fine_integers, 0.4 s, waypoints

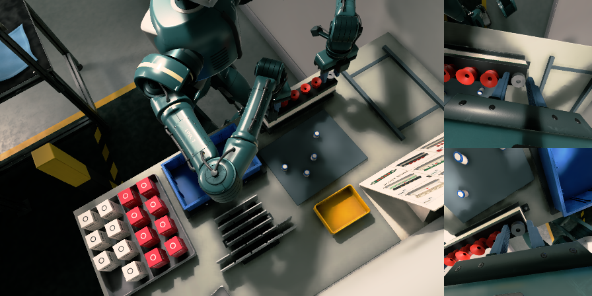R 296 -99 112, -1 0 -100, -75 -66 0, 36. L 424 83 113, 0 0 -100, 64 77 0, 36. Base. Camera 479 -546 1028, -26 28 -92, 89 43 -13
29632,-9929,11219,-28625,12915,150,3602,42443,8344,11304,10600,29569,50,3602,0,0,0

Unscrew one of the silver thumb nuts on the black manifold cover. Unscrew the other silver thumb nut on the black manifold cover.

29619,-9932,11216,-27159,15741,126,3602,42450,8357,11279,13554,28337,54,3601,-22,-1,-2
